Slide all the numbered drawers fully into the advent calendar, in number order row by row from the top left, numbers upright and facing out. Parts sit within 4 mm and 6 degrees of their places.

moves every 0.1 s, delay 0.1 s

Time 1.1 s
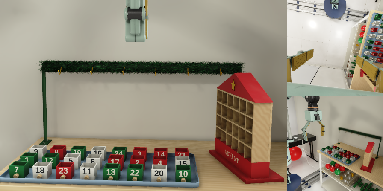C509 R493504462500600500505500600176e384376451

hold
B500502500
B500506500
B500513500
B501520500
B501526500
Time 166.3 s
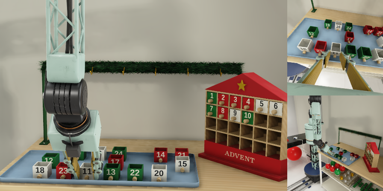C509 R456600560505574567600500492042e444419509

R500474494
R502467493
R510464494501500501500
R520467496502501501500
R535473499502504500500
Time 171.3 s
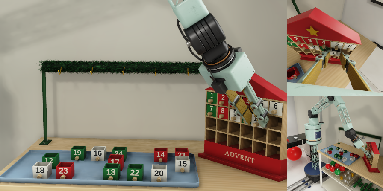C509 R582565578553574541561500421054e466410562

hold
hold
R497500498
R494500495
R489500493
R485502495
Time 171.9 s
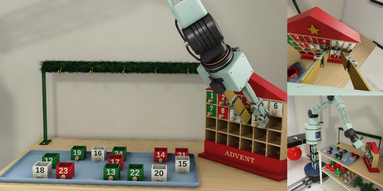C509 R579565577553574541561500421054e465408561

R482506500
R481509506
R485511509
R490510510
R498507509
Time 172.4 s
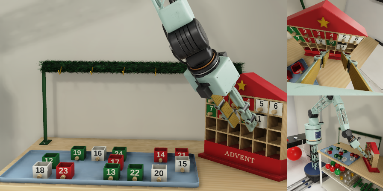C509 R571569580554574541561500421054e464407561

R505502508
R508499507
R507499506
R506499505
R504499503
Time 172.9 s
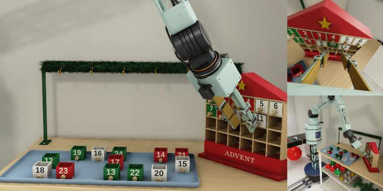C509 R574569583553574541562500421054e466408564

R502500501
hold
hold
hold
R495499496
R488498492
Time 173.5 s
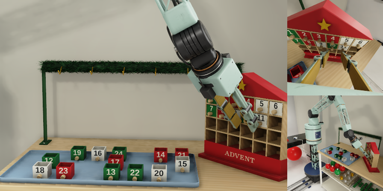C509 R574569583553574541561500421054e465408564

R478497487
R470498485500499500500
R460500486500498500500
R452501489500496501500
R448504494501493501500
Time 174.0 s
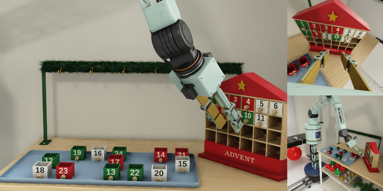C509 R555568576553574542563499422054e460400557

R447506498501491502500
R446506500501490502500
R446506502500489502500
R446507502501488502500
R447508502501487502500
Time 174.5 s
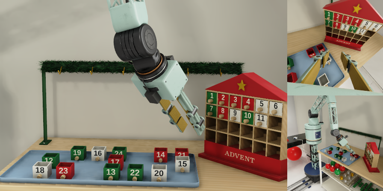C509 R527571576546574549574498433054e454396548

R446507501501487502500
R447506502501487502500
R447506502501488503500
R446507502501488503500
R446507501501487502500
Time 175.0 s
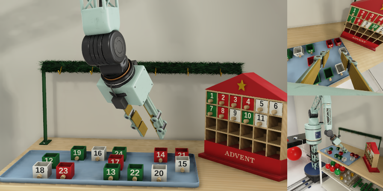C509 R498574577535574557586498450054e450395538

R446507501501487502500
R446507501500487502500
R446507502500488502500
R446507502500488502500
R446507501501487503500
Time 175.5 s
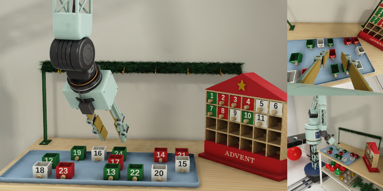C509 R469578578523574563595497468054e445397528

R446507501501487503500
R447507501500488502500
R446507502500489502500
R447509503500490503500
R451511503500492503500
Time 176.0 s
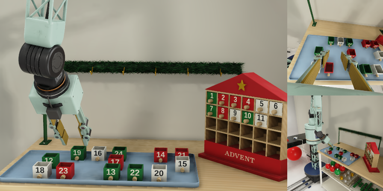C509 R440581580511574566599498486054e441401517

R456511503500494502500
R465512504500496502500
R474514505
R485514505
R493510504
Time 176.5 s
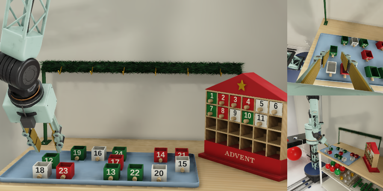C509 R424588582507574567600499491054e440411508

R498505502
R499502501499499501500
hold
hold
R500506502
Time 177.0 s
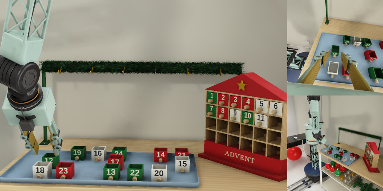C509 R423589583506574567600500492054e441412509

R500512505
R501518507
R501520507
R500518507
R501514505
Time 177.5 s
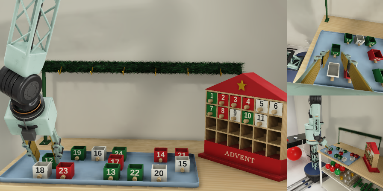C509 R423598586505574567600500492054e446422510

R500509503
R501505502
R500502501
hold
hold
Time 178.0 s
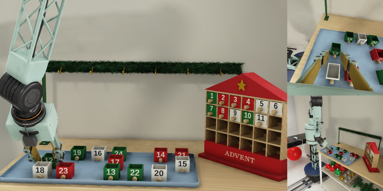C509 R423601587505574567600500492054e448425510

hold
R500500500500500500460
R500500500500500500460
R500500500500500500460
hold
R500500500500500500460
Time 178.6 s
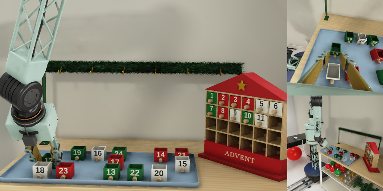C509 R423601587506574567600500492043e448425510

R500500500500500500490
R500500500500500500490
R500500500500500500490
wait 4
R500493498
R500484496
R500473494
R502465493
